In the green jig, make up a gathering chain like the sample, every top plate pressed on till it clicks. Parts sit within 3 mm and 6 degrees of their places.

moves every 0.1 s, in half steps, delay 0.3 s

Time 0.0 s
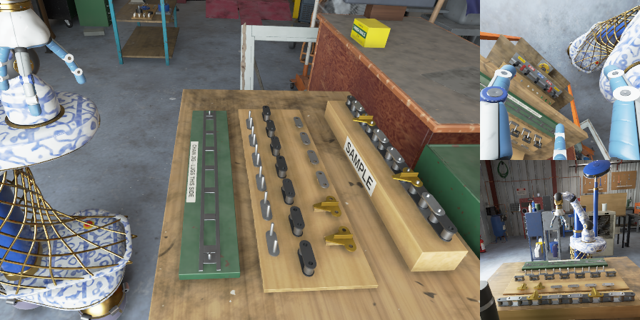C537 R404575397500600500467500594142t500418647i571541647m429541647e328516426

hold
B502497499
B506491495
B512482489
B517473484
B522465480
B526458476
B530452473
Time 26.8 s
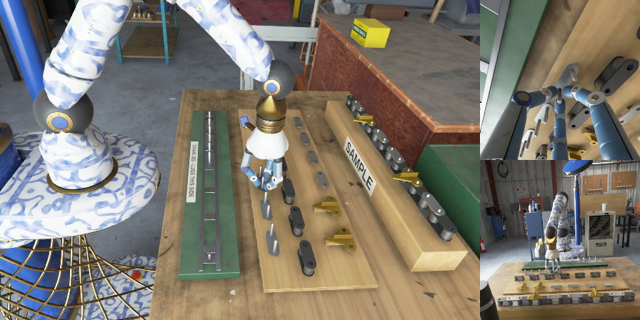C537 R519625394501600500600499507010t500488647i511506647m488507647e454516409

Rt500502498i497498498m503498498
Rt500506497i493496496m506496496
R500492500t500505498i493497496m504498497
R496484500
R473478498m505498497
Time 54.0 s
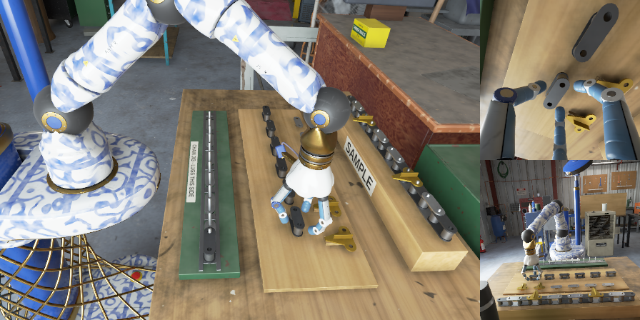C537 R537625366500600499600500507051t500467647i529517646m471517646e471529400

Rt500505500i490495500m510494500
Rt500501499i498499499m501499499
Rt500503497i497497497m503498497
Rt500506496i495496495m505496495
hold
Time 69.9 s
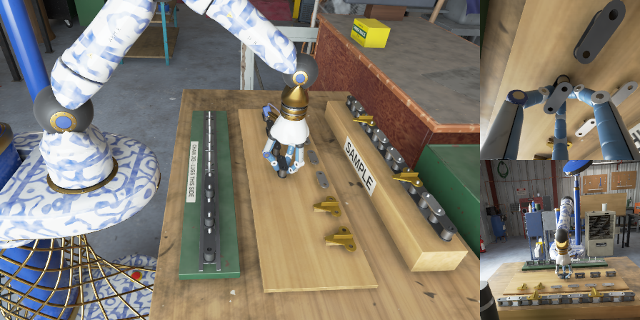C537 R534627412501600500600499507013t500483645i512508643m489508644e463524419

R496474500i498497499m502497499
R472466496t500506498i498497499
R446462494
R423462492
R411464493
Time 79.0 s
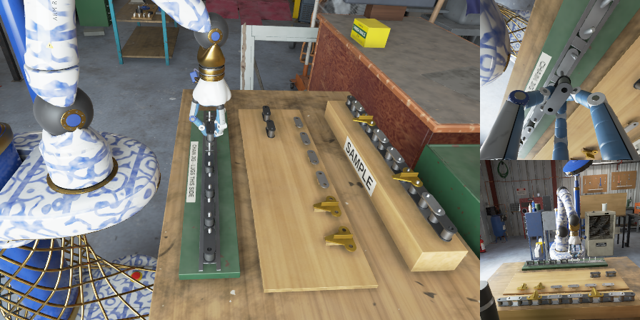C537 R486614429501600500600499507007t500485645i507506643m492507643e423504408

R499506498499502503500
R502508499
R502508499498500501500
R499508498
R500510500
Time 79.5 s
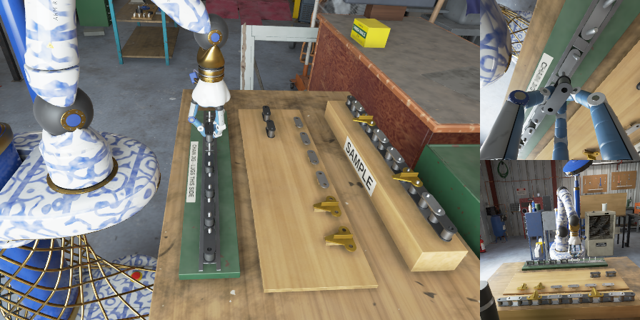C537 R486615429500600500600500506007t500485645i507506643m492507643e424505409

R500510500
R500510500
R500510500
R500510500
R500510500
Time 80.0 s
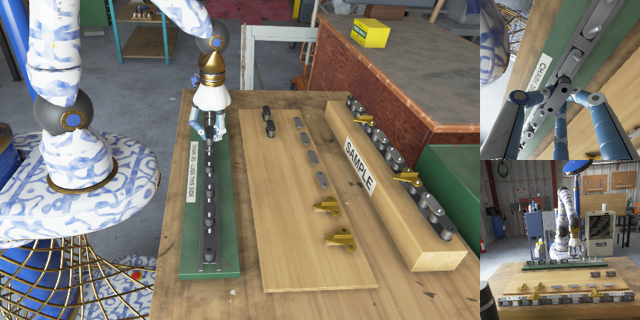C537 R486618429499600499600501506007t500485645i507506643m492507643e426505410

R500510500
R500510500
R500510500
R500510500
R499510498
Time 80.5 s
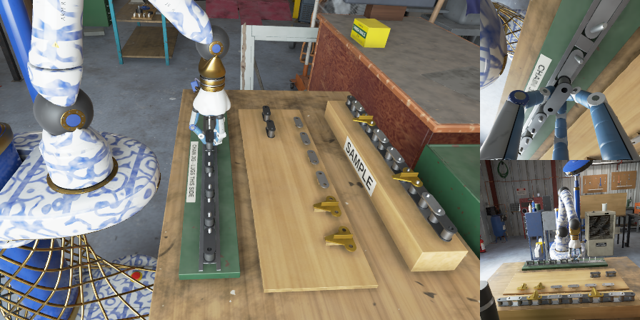C537 R486621429499600499600501506007t500485645i507506643m492507643e427506412

R499508498
R500504500
hold
R500500500
hold
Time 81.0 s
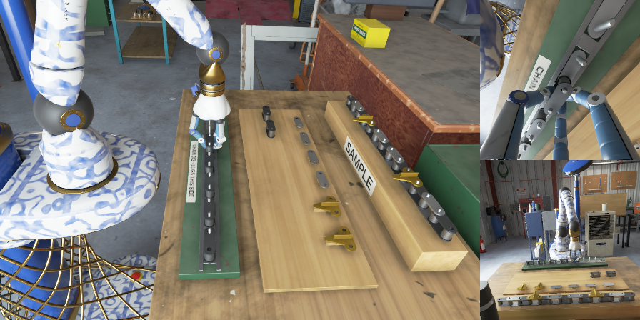C537 R486624428499600499600501506007t500485645i507506643m492507643e429506413

Rt500506498m502497499
Rt500501499i503499500m497499500
Rt500489501i514506503m486505503
Rt500481501i522510503m479510503
Rt500481501i522511503m479510503
Ri517509501m483508501
Rt500496500i507504500m493503500
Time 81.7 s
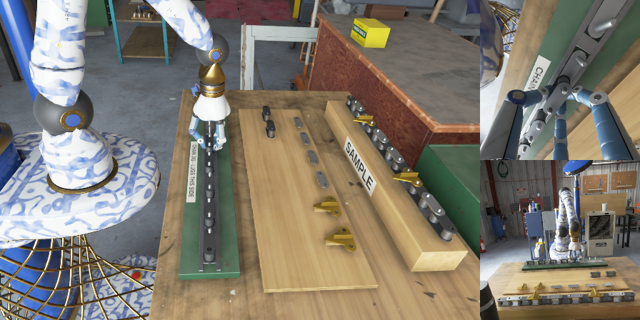C537 R486624429499600499600501506019t500480646i513509644m486509645e429506413

Ri502501500m499501500
R500496500i499499500
R500468500
R503438503
R525450518
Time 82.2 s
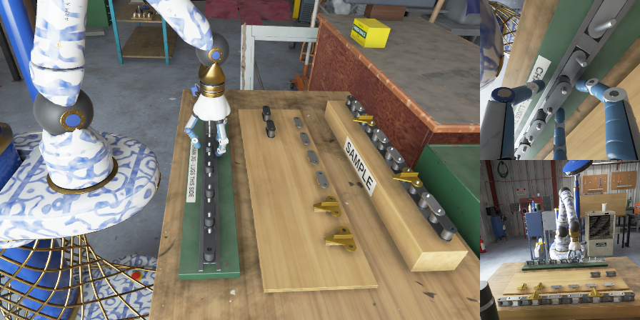C537 R486624429499600499600501506056t500464647i532518646m468518646e429506413

R554480536
R578498553500500500500e555522560
R586502558
R590506562
R593512564
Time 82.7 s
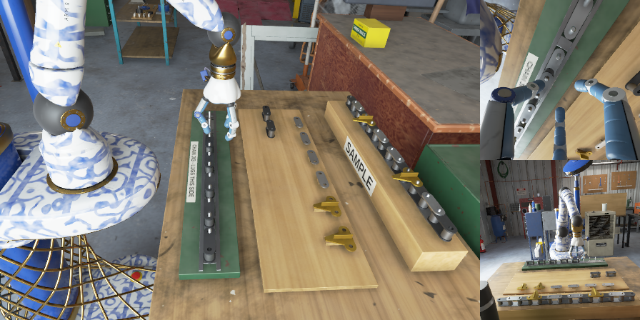C537 R495615434499600499600501506055t500465647i531518646m469518646e429506413

R591516560
R587518559503498497500
R575520551
R559518539
R535510522
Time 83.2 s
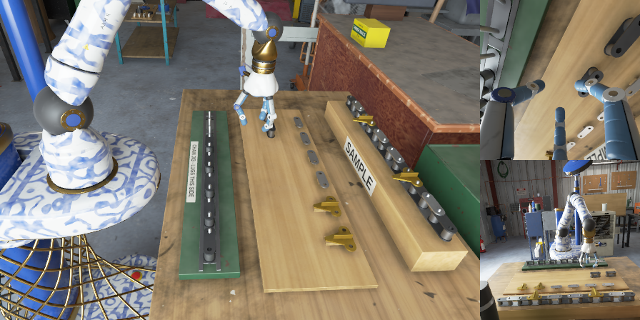C537 R520617450499600499600501506055t500465647i531518646m469518646e448518430

R512504508
hold
hold
R500522500t500502500i499499500m502499500
R498540501t500508500i494497500m506496500
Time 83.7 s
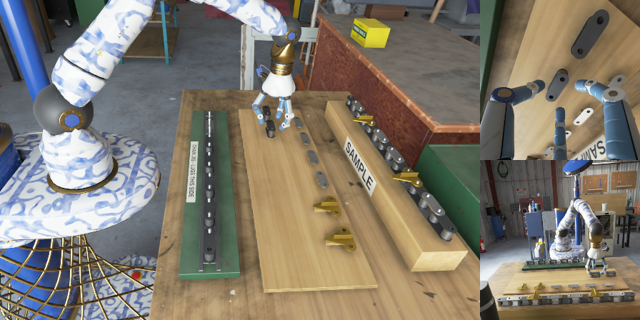C537 R531620457500600499600500507055t500465647i531518646m469518646e458527436

R500532500t500512500i490495500m510494500
R500514500t500512500i490495500m510494500
R500504500t500512500i490494500m510494500
Rt500512500i490494500m510494500
R500500500t500505500i490494500m510494500
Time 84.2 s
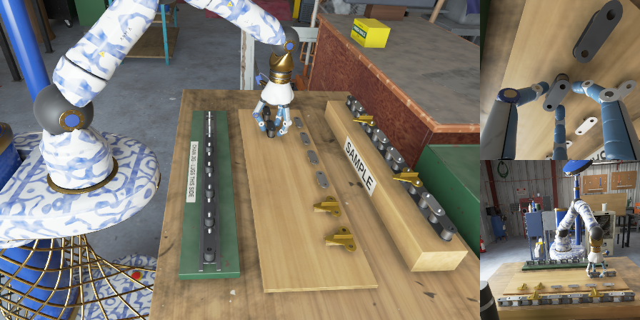C537 R531626457500600500600500507043t500472647i526515646m474515647e460529437

Rt500501499i499499499m502499499
Rt500503497i498498497m503497496
Rt500506496i495496495m505496494
Rm505496496
Rt500507498i495496498m505496498
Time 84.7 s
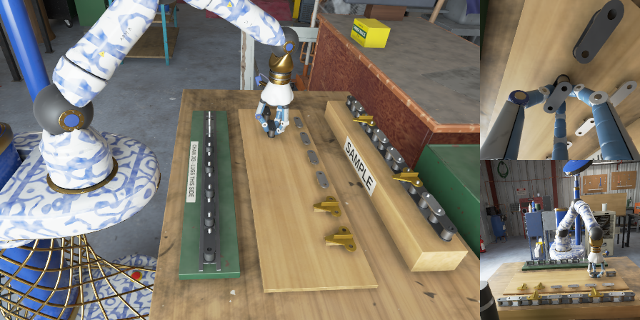C537 R531627457501600500600499507018t500482647i514509647m486509647e460529437

R500496500t500507498
R500486500
R496474500
R472466494
R443464489
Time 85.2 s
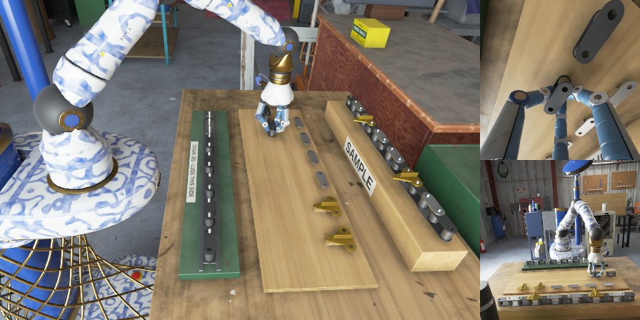C537 R531626458501600500600499507010t500485646i510508644m491508643e460529437

R425462485
R413462482
R404468481
R402476482
R402486482
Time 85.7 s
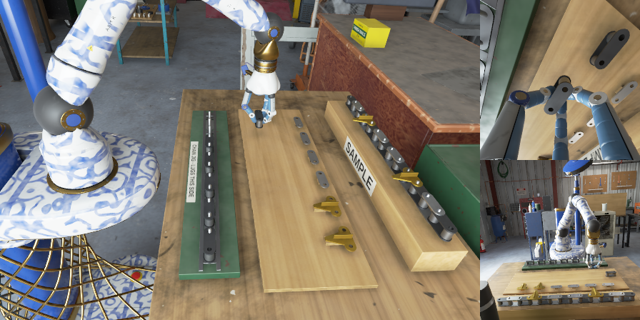C537 R518617455501600500600499507009t500485646i509508644m492508643e450520433

R404494481
R418500484
R436504487
R465504493
hold
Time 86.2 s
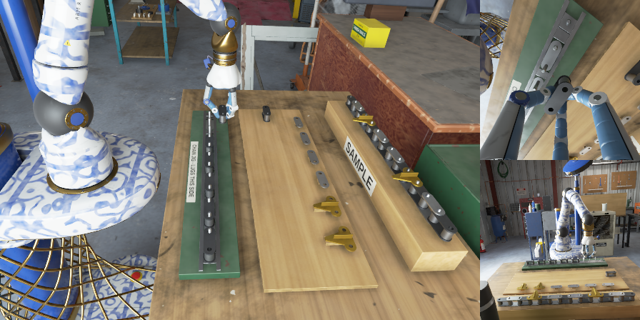C537 R491613451501600500600499507009t500485646i509508643m492508643e431508421

hold
hold
R499500498
R499504498501498502500
R499506498501496502500
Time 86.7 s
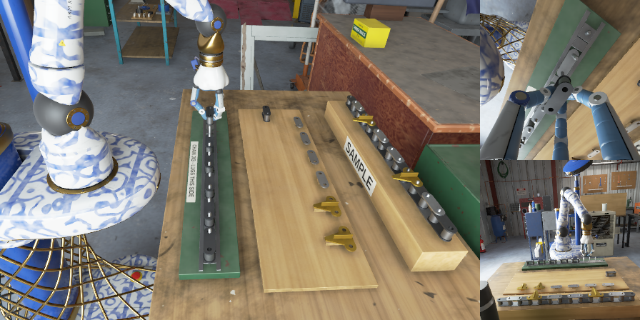C537 R485614450501600500600499507009t500485646i509508643m492508643e426506416

R499508498501496502500
R499508498
R500508500
R500510500
R500510500
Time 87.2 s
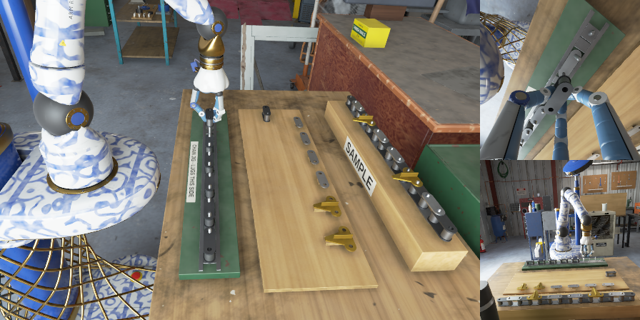C537 R485616449499600501600501509009t500485646i509508643m492508643e427506417

R500510500
R500510500
R500510500
R500510500
R500510500
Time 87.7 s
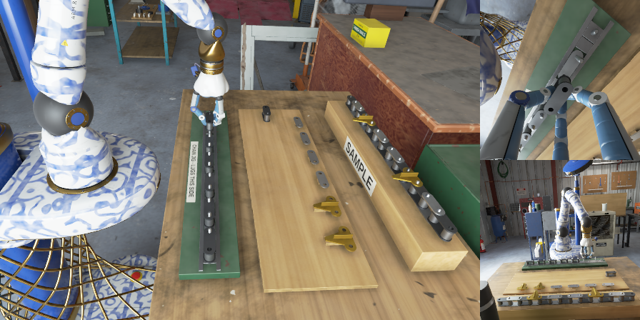C537 R485619449499600501600501509009t500485646i509508643m492508643e428507418

R500510500
R499510498
R499510498
R500510500
R500508500
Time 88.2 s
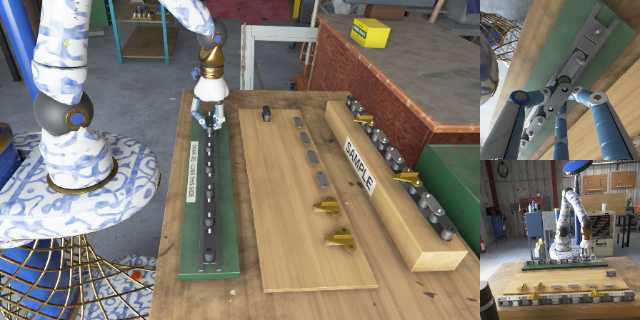C537 R485622449499600501600501509009t500485646i509508643m492508643e429507420

hold
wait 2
Rt500504498i500498499m500497499
Rt500495500i508502502m492502502
Rt500484501i517508503m482508503
Rt500480501i521509503m478510503
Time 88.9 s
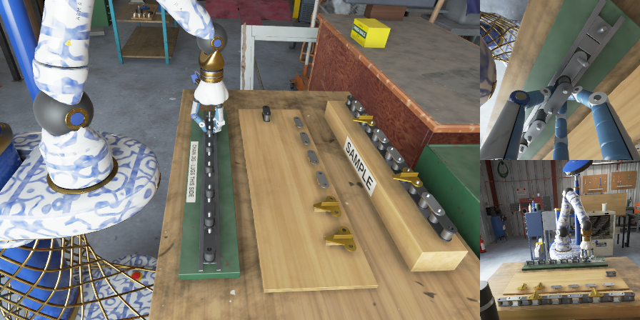C537 R485624449499600501600501509009t500485646i509508643m492508643e431508421

R500500500t500484501i517509502m482509502
Rt500492500i509504501m491505501
Rt500498500i503502500m497501500
hold
R500484500
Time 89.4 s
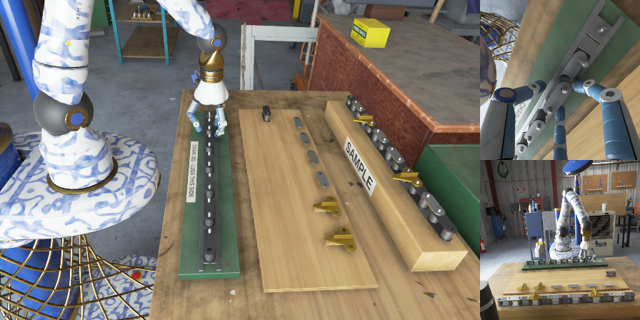C537 R485624449499600501600501509052t500465647i529517647m471517647e431508421

R500450500
R510438509
R533464523
R555492540e529518544
R568502550500502500500e541526559
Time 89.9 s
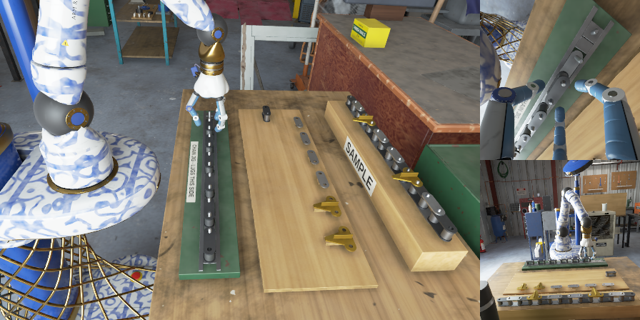C537 R485617449499600501600500509054t500465647i531518647m470517647e428507418

R571502553
R573504552
R574508554501500497500
R576512553501502497500
R576514553
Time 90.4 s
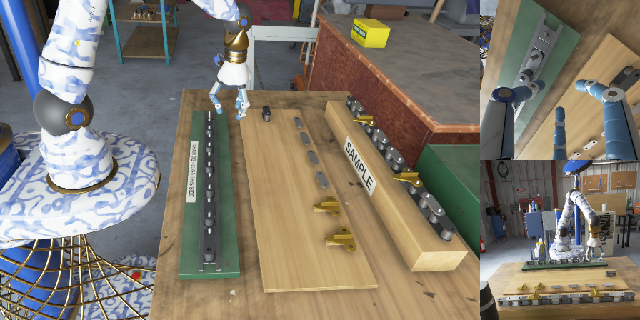C537 R502615461499600500600501508054t500465647i531518647m470517647e437512429

R574516554
R568518550501502497500
R555516540
R537512528
R518506512
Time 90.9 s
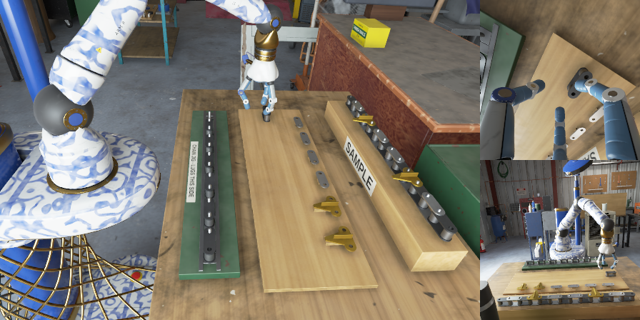C537 R520617474499600500600501507054t500465647i531518647m470517647e452526442

hold
hold
R500520500501500497500t500503500i498499500m502499500
R500540500t500508500i493496500m507496500
R500532500t500512500i490494500m510494500
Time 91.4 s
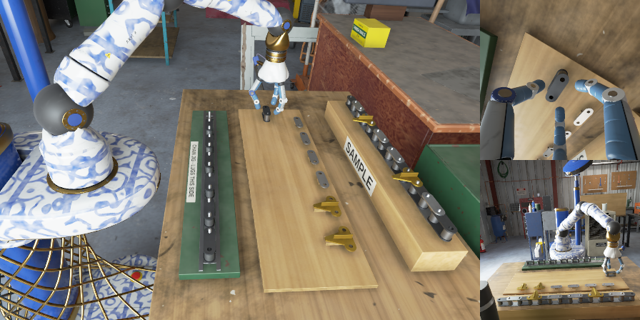C537 R529620480500600500600500507054t500465647i531518647m470517647e459534446

R500516500t500512500i490494500m510494500
Rt500513500i489494500m511494500
Rt500512500i489494500m511494500
Rt500501499i498499499m502499499
Rt500501497i497498497m503498497
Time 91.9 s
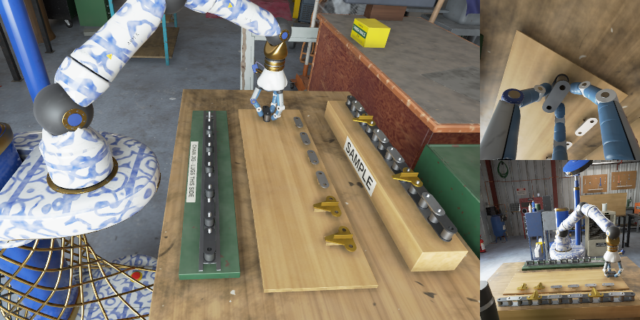C537 R529627481501600500600499507031t500478647i521512647m479512647e460536447

Rt500504496i495496495m505496495
hold
Rt500506498i495496498m505496498
hold
R499496498
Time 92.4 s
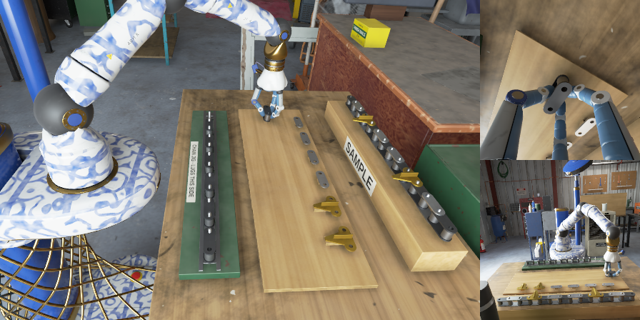C537 R529627481501600500600499507015t500483645i512508644m488508644e460536447

R499486498t500506498i498497499m502497499
R495474498i498497499m502497499
R472468494t500506498m502497499
R445464488
R425460481
